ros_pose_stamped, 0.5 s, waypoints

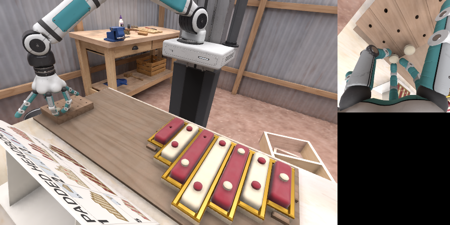R 690 -240 74, 0 0 -100, 0 100 0, 29, tips 0 -23 146, 113 -37 129, 13 18 146, -13 18 146, -113 -37 129. Base. Camera 961 424 474, -73 -41 -54, -54 84 9
pose: {position: {x: 0.6905, y: -0.2402, z: 0.0744}, orientation: {x: 0.002, y: -1.000, z: 0.000, w: 0.000}}
gripper: {position: 0.0293}
thumb: {thumb_x: 0.0000, thumb_y: -0.0227, thumb_z: 0.1464}
index: {index_x: 0.1131, index_y: -0.0369, index_z: 0.1289}
middle: {middle_x: 0.0133, middle_y: 0.0184, middle_z: 0.1464}
ring: {ring_x: -0.0133, ring_y: 0.0182, ring_z: 0.1465}
little: {little_x: -0.1129, little_y: -0.0366, little_z: 0.1291}
base: {forward: 0.0000, left: 0.0000, turn_left: 0.000}

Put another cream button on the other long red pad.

pose: {position: {x: 0.6906, y: -0.2404, z: 0.0743}, orientation: {x: 0.001, y: -1.000, z: 0.000, w: 0.000}}
gripper: {position: 0.0071}
thumb: {thumb_x: 0.0000, thumb_y: -0.0152, thumb_z: 0.1446}
index: {index_x: 0.1111, index_y: -0.0359, index_z: 0.1309}
middle: {middle_x: 0.0095, middle_y: 0.0121, middle_z: 0.1447}
ring: {ring_x: -0.0094, ring_y: 0.0126, ring_z: 0.1447}
little: {little_x: -0.1099, little_y: -0.0356, little_z: 0.1311}
base: {forward: -0.0001, left: 0.0000, turn_left: 0.000}
